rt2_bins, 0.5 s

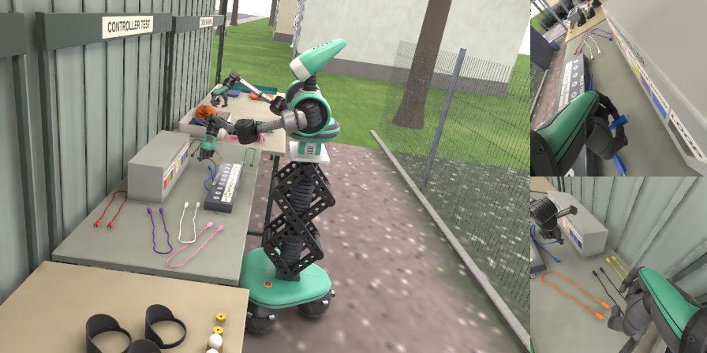R 489 -408 1070, -15 26 -96, 87 49 0, 14, tips 18 26 107, 17 67 107, 6 43 74, -10 40 66, -22 40 59. L 518 23 888, 20 -9 -97, 5 -99 10, 3, tips 18 -33 107, 18 -58 108, 6 -46 61, -11 -43 55, -22 -43 50. Base. Camera 243 2081 1646, -3 -93 -36, -99 -2 13

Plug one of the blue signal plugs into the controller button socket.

0 128 128 128 128 128 128 217 128 128 128 128 128 128 128 128 128 128 128 128 128 128 128 138 128 126 130 130 119 255 128 128 128 128 128 128 128 128 128 128 128 128 128 128 128 128 128 128
